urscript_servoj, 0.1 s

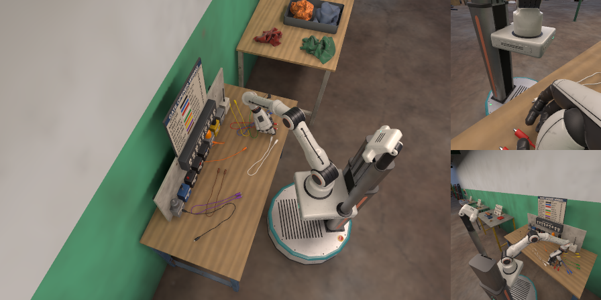R joints 56 48 73 -147 -120 81, 266 -469 26, -48 -19 -86, -14 98 -14, 14, tips 24 42 154, 24 92 156, 9 62 105, -14 57 94, -30 56 85. Torso joints 466. Base. Camera 560 721 1819, 2 -50 -87, -100 5 -5
servoj([0.9839, 0.8452, 1.2817, -2.5730, -2.0950, 1.4061])
rq_move(230)
set_thumb([0.024, 0.042, 0.154])
set_index([0.024, 0.092, 0.156])
set_middle([0.009, 0.062, 0.105])
set_ring([-0.014, 0.057, 0.094])
set_little([-0.030, 0.056, 0.085])
set_torso([0.466])
set_base([0.000, 0.000, 0.0000])

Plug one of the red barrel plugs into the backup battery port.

servoj([0.9924, 0.8561, 1.3002, -2.6045, -2.0470, 1.3755])
rq_move(229)
set_thumb([0.024, 0.041, 0.155])
